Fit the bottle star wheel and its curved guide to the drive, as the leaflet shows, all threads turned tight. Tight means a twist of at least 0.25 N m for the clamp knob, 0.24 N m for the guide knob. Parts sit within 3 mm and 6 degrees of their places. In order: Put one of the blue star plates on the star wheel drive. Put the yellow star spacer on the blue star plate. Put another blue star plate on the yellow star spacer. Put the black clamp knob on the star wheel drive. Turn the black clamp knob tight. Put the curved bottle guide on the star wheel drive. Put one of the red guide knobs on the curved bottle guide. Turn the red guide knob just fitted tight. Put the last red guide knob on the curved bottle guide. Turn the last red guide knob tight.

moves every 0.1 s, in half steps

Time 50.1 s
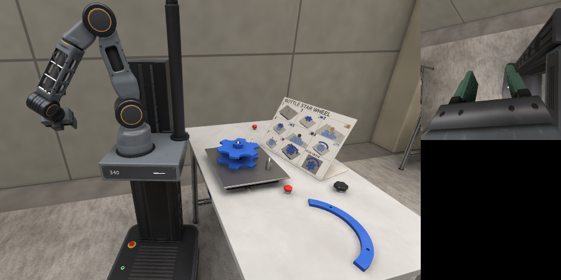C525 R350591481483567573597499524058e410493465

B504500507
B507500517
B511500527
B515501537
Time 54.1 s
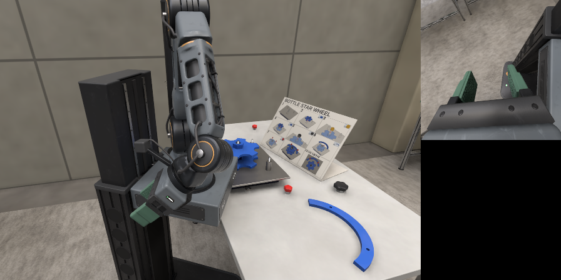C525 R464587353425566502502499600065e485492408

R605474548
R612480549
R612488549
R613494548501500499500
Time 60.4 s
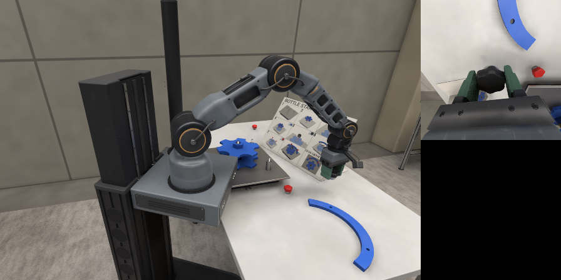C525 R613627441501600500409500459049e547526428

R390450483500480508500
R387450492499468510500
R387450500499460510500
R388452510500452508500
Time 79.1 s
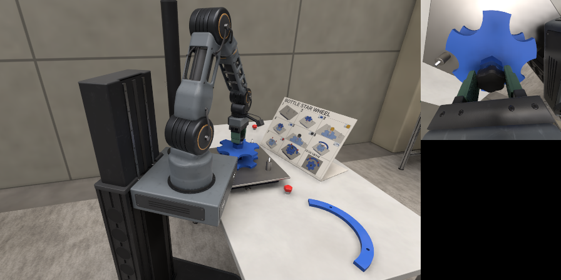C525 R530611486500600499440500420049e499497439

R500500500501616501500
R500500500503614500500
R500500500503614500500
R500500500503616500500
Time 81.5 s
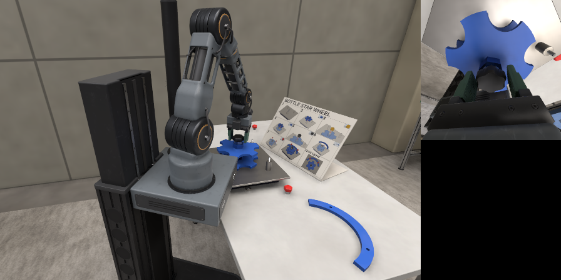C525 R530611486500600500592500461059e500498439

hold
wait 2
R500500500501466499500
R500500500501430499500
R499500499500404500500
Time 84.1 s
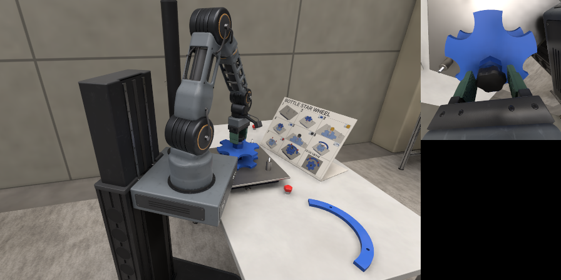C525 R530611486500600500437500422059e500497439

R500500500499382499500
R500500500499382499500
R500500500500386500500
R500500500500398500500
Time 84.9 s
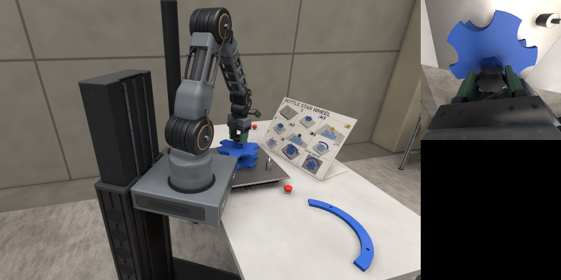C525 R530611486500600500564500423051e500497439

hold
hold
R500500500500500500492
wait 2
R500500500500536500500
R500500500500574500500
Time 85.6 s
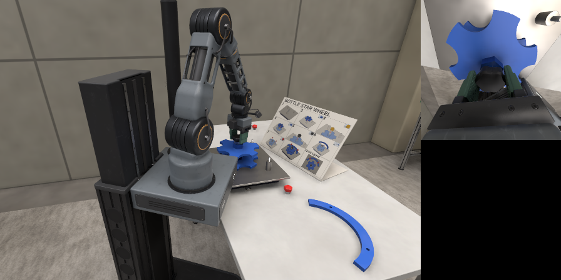C525 R530611486500600500562500422049e500497439

R500500500500598500500
R500500500500608500500
R500500500501614501500
R500500500501616501500
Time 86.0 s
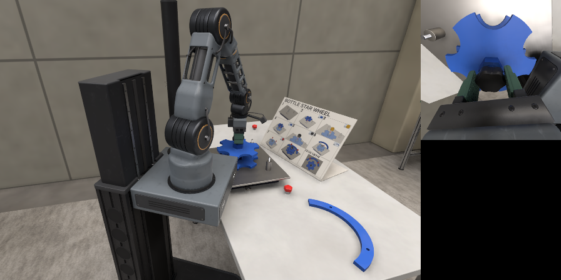C525 R530611486500600500483500401049e500498439

R500500500501618501500
R500500500501616501500
R500500500501616501500
R500500500501616501500
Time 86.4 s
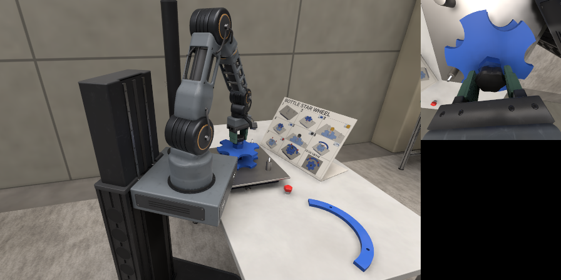C525 R530611486500600499420500440049e500498439

R500500500501616501500
R500500500503616500500
R500500500501616501500
R499500499501616501500
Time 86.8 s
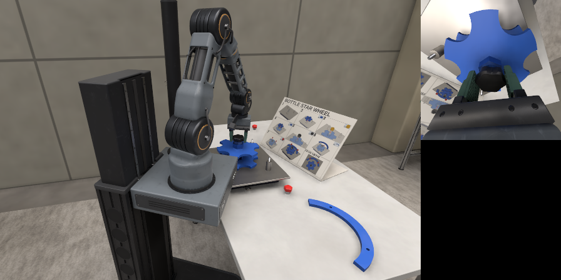C525 R530611486500600500405500532049e500498439

R499500499501616501500
R499500499501616501500
R499500499501616501500
R499500499501616501500
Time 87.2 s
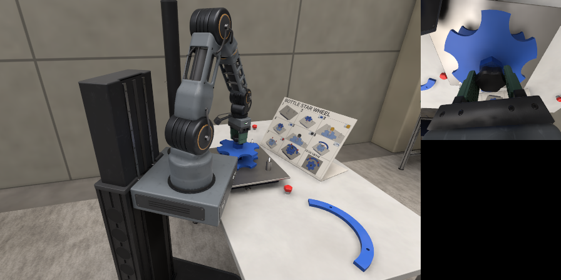C525 R531611486500600499452501588049e500498439

R499500499501616501500
R499500499501616501500
R500500500503616500500
R500500500503616500500
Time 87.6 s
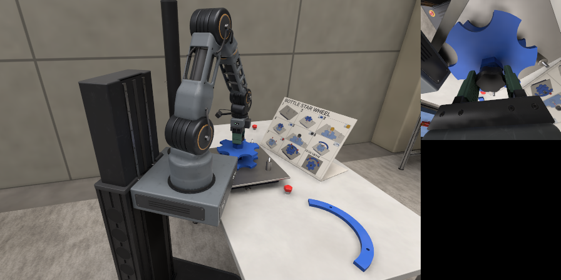C525 R530611486500600499545501589049e500498439

R500500500503616500500
R500500500503616500500
R500500500503616500500
R500500500503616500500
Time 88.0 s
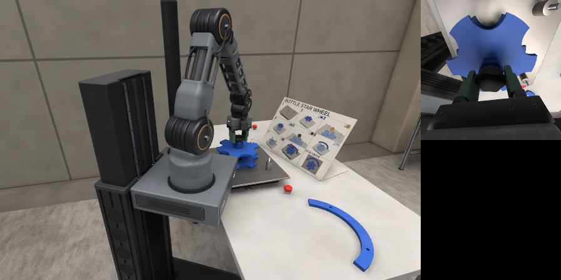C525 R530612486500600499594501535049e500498439

R500500500503604500500
R500500500501588499510
R500500500501554499500
R500500500501522499500
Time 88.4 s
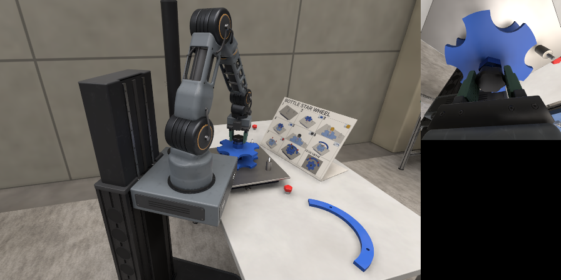C525 R530612486500600500593500463049e500498439

R500500500500506500500
hold
hold
hold
hold
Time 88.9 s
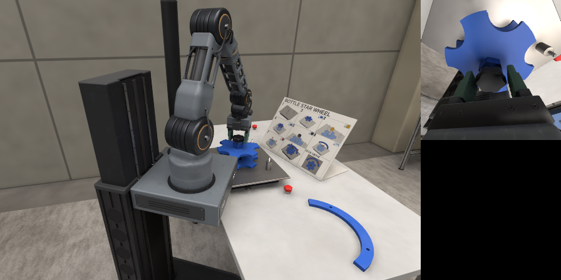C525 R530612486500600500592500461059e500498439

R500498500501466499500
R500498500501430499500
R500500500499406499500
R500502500499394499500
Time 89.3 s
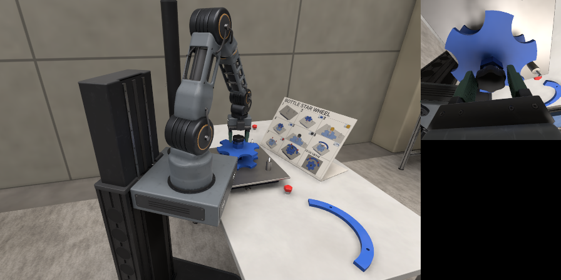C525 R530611486500600500599500513059e500498439

R500500500500386500500
R500500500500384500500
R500500500499384499500
R500500500499386499500
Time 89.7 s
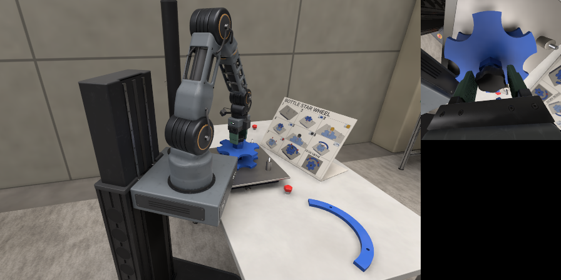C525 R530612486500600500555500583059e500498439

R500498500500386500500
R501500499500384500500
R500500500500384500500
R500500500499384499500
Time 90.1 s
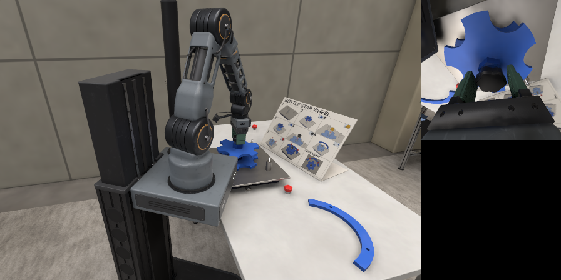C525 R530612486500600500474500597059e500498439

R500500500499384499500
R500500500500388500500
R500500500500400500500
R500500500500418500484
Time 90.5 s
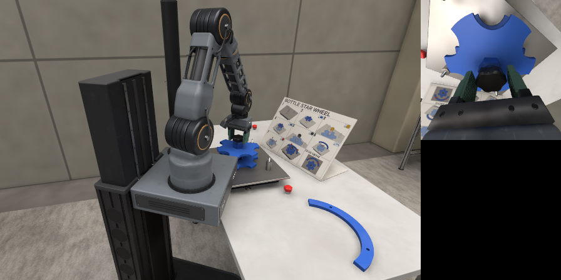C525 R530612486500600500418500557059e500498439

R500500500500450500500
hold
hold
hold
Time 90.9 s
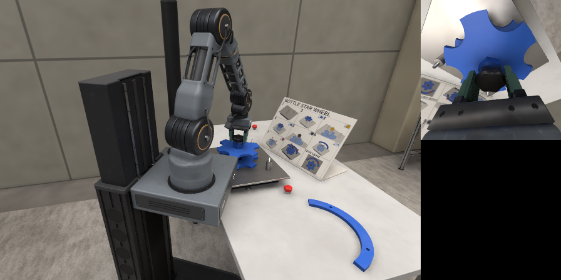C525 R530612486499600500407499537049e500498439

hold
hold
R499500499500500500492
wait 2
R499500499500530500500
R499500499500560500500
R499500499500582500500
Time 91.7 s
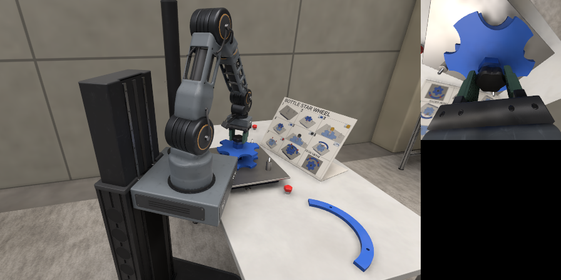C525 R530612486500600500417500556049e500498439

R499500499500596500500
R499500499500602500500
R499500499500604500500
R499500499501604501500
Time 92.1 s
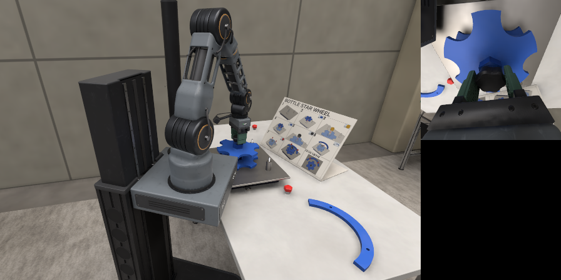C525 R531612486500600500475500597049e500498439

R499500499501602501500
R499500499501598501500
R500500500501594501500
R500500500501588501500
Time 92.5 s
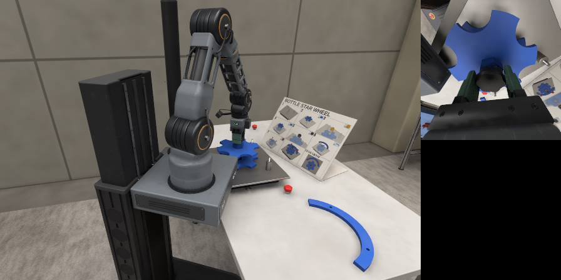C525 R531612486500600499546500589049e500498439

R500500500501584501500
R500500500501582501500
R500500500503578500500
R500500500503568500500
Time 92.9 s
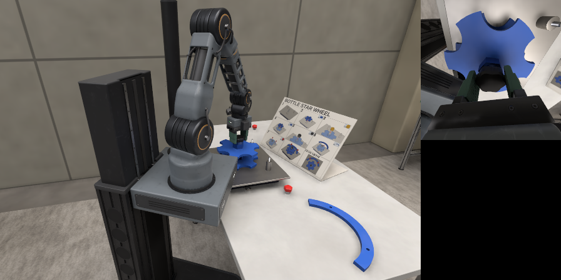C525 R530612486500600499588500548049e500498439

R500500500501556501500
R500500500500536500500
hold
hold
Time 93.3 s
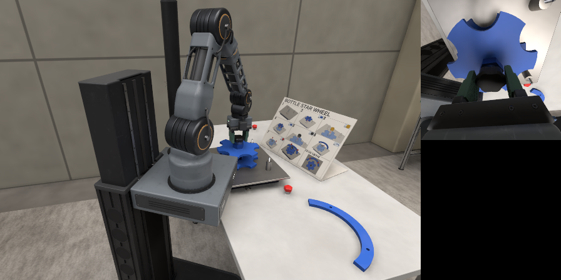C525 R530612486500600500597500525050e500498439

hold
R500498500501504499510
R500498500501504499509
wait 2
R500500500500504500500
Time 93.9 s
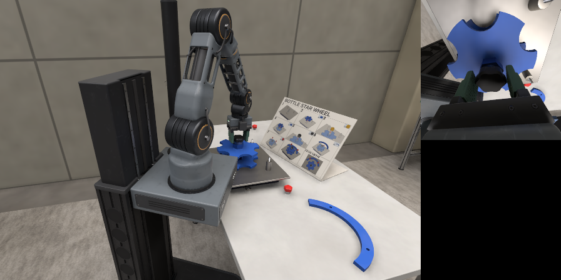C525 R530611486500600500597500524059e500498439

hold
R500500500
hold
hold
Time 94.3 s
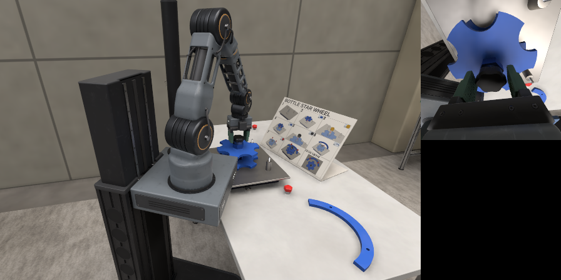C525 R530612486500600500597500523059e500498439

hold
R500476500
R504454496501500499500
R527444476504506496500
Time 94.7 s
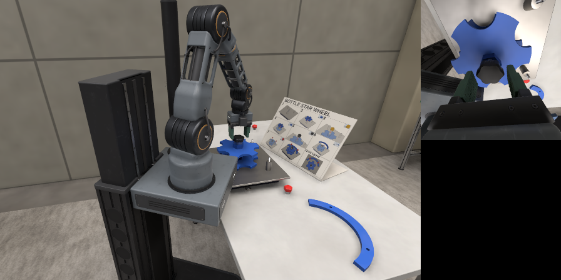C525 R531605485501600501597499523059e498496436

R552450453507510493500
R572468433504516496500
R581490422500518500500
R586506419496518501500
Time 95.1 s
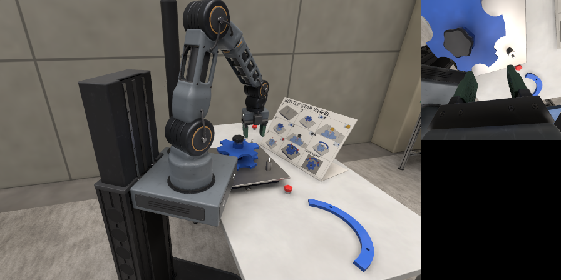C525 R544600473503600504599497513059e497494427

R588514418494516503500
R586518416494512503500
R585522418496510504500
R585524418496508504500
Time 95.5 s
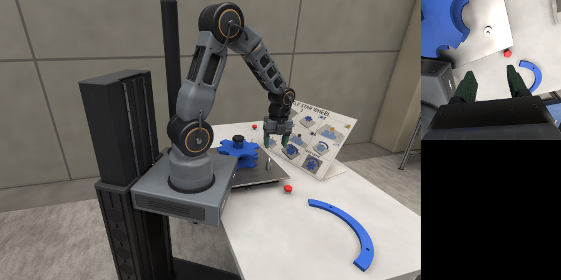C525 R562603456500600501600500503059e506496426

R585526418496506504500
R583528419
R585530421499500501500
R585532421
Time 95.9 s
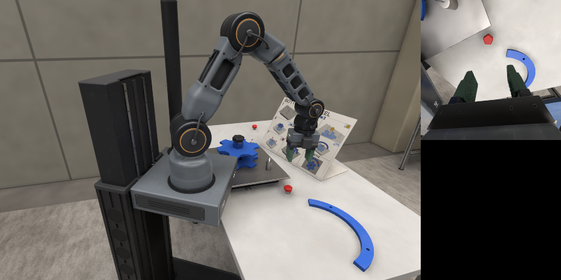C525 R582609436497600500600503500059e520501423

R585536421500498500500
R585538421499494499500
R583540422499494499500
R582542424500494497500
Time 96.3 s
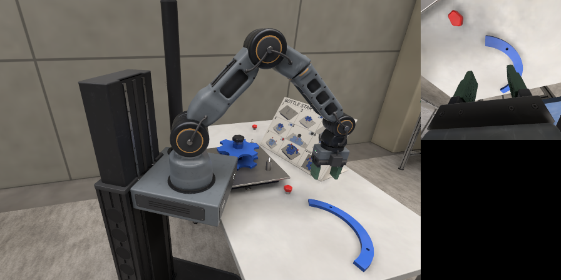C525 R599617420497600500600503504059e534511418

R582546424500492494500
R581552425500492494500
R576560429499492496500
R569572436499494496500
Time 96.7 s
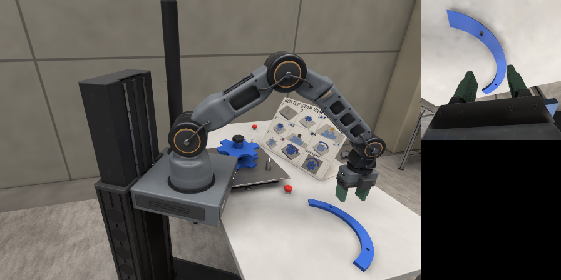C525 R616628404500600500600500509059e547524410

R557580446500492497500
R532578467500494500500
R513564487499496501500
R504538499
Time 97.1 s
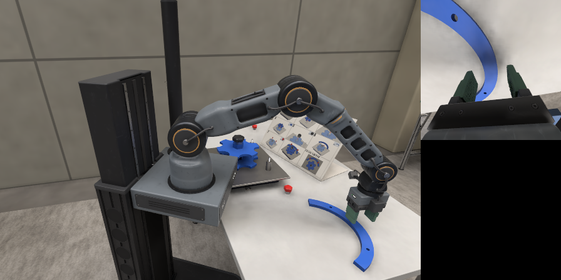C525 R622642398499600500599501512059e555539406

R501518501
hold
hold
R500500500
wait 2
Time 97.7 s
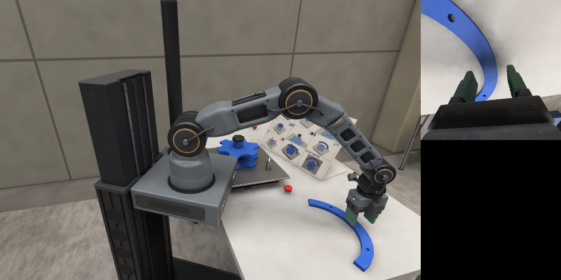C525 R622644398500600500599500513059e556541406

R497506500
R496516501500500500489
R496524501
R497528500500500500480
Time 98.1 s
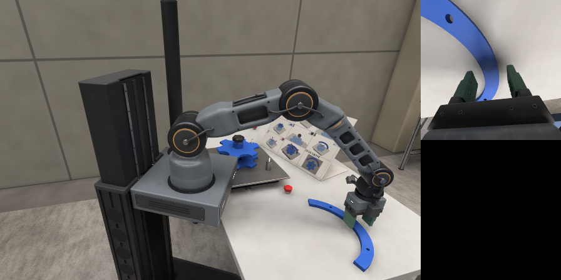C525 R621647398500600500599500513059e557542406

R499526501
R500520500
R500512500
hold
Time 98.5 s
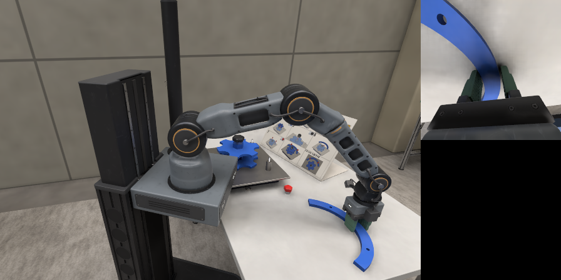C525 R621651398500600500599500513039e558545406

hold
R500498500500498500486
hold
hold
hold
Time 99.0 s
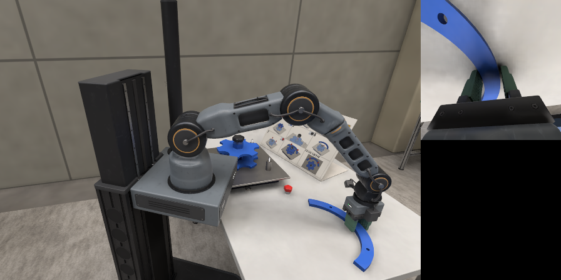C525 R621651398500600500599500514039e558545406

hold
hold
hold
hold
R500480500500500500490
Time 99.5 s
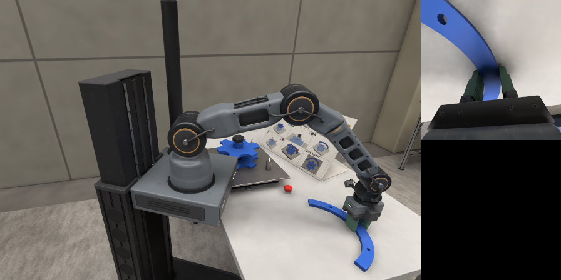C525 R621651398499600500599501513032e558545406

R497458503
R489436517501502499500
R480424534
R468424558500502500500
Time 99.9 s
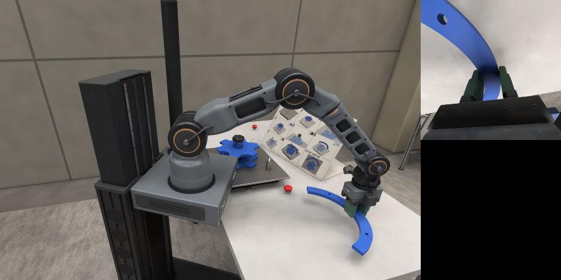C525 R618637403501600500599499512032e553535408

R455432576500502503500
R448442589
R445448592500500503500
R444452593500500503500
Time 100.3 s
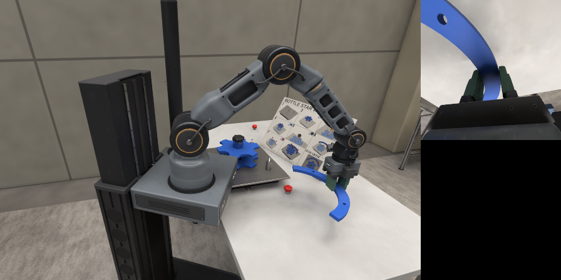C525 R607625422500600500599500512032e544521417

R442456595
R442460598
R442462598
R442464598500498500500
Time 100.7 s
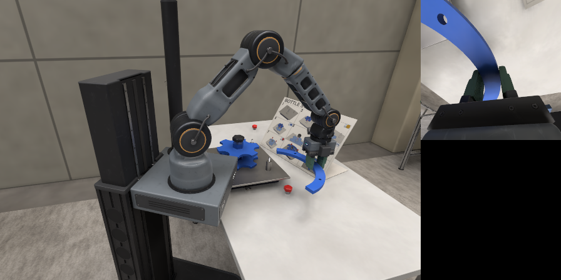C525 R595616443500600500599501512032e535512426

R442468598501496499500
R442470600503496497500
R442472600503496497500
R442476600503494497500
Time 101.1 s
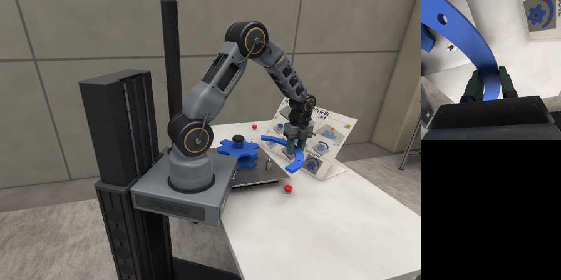C525 R583610464502600501599498515032e525506433

R441480602504492499500
R441486602504492499500
R441496602504490499500
R444518596501490501500
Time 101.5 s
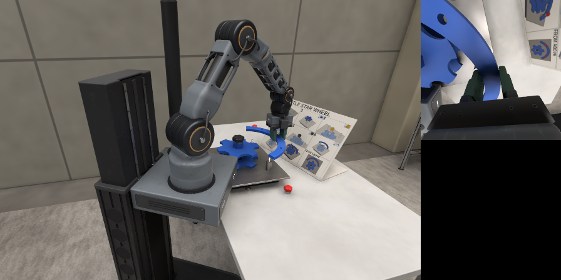C525 R571608485504600503598496522032e518505441

R451538583499492504500
R469552551497496506500
R487554521497498506500
R499536504497500503500
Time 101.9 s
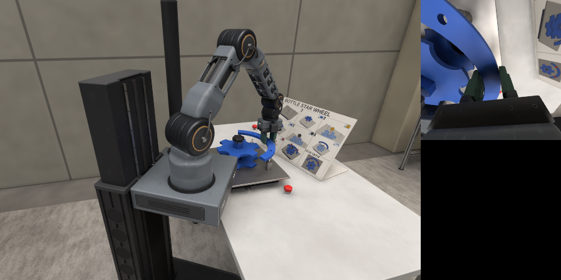C525 R566619494500600500597500524032e520511450

R501516501
hold
R499500499
hold
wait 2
